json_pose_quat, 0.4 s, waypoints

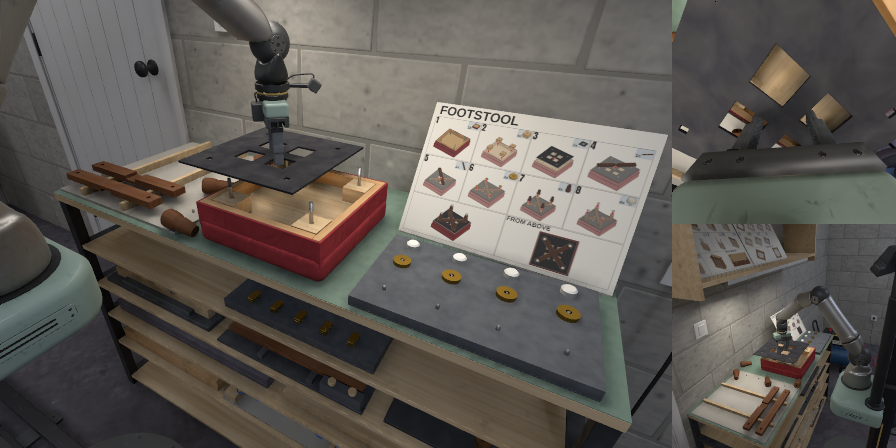R 547 -110 162, 0 0 -100, -70 -71 0, 62. Base. Camera -92 -617 457, 76 42 -51, 49 -87 2
{"arm": {"position": [0.547, -0.110, 0.162], "rotation": [0.002, -0.925, 0.381, -0.001], "gripper": 0.062}, "base": [0.000, 0.000, 0.000]}

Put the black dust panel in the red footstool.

{"arm": {"position": [0.527, -0.177, 0.164], "rotation": [-0.002, -0.923, 0.385, 0.000], "gripper": 0.052}}
